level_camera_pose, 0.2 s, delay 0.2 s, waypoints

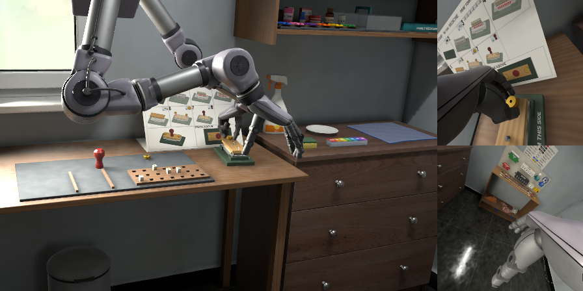R 141 341 1109, 0 100 0, 99 0 15, 96, tips 15 -12 123, 26 105 124, 5 106 125, -16 106 122, -40 102 103. L 78 539 1925, 1 100 0, 75 0 -66, 27, tips 15 -26 125, 22 -68 125, 5 -68 125, -11 -40 66, -27 -38 59. Base. Camera 1413, 2 29 96, 100 -6 0
R535585527500600500599500515096t500500500i500500500m500500500r500500500l500500500 L520635731501600500575500434027t500500500i500500500m500500500r500500500l500500500 B500500500

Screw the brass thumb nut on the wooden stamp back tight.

L519635731500600500575500434021t500495500i500504500m500504500l500500499
